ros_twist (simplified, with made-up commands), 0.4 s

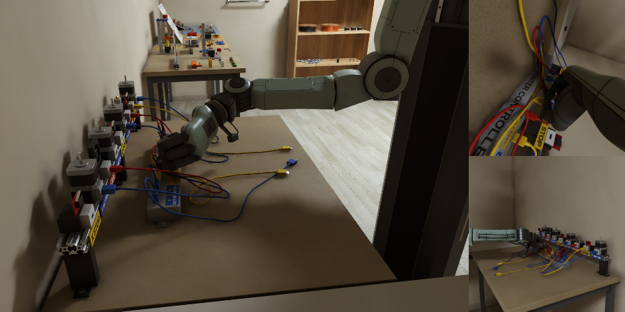R 637 -177 64, 86 -35 -38, 36 93 -3, 0, tips 23 47 128, 25 63 131, 8 52 85, -13 49 75. Base. Camera 835 571 434, -42 -80 -43, -88 47 -1

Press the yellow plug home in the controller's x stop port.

twist: {linear: {x: -0.002, y: 0.002, z: -0.014}, angular: {x: 0.00, y: 0.00, z: 0.00}}
gripper: {position: 0.000}
thumb: {thumb_x: 0.001, thumb_y: 0.006, thumb_z: -0.003}
index: {index_x: 0.002, index_y: -0.005, index_z: -0.003}
middle: {middle_x: 0.000, middle_y: 0.000, middle_z: 0.000}
ring: {ring_x: 0.000, ring_y: 0.000, ring_z: 0.000}
cmd_vel: {linear: {x: 0.000, y: 0.000}, angular: {z: 0.002}}
